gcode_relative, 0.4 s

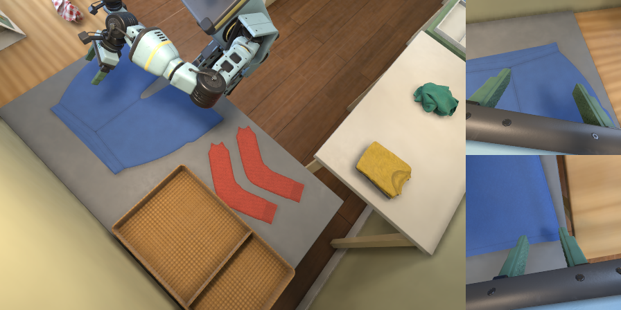R 429 -188 60, 0 1 -100, 21 -98 -1, 45. L 633 94 233, 64 -15 -75, -24 -97 -2, 93. Base. Camera 666 783 1041, -30 -21 -93, -81 57 14

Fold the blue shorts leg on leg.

T2 G91 G1 X52.2 Y-31.4 Z-40.4 A0.6 B1.2 C-1.1 S76.0
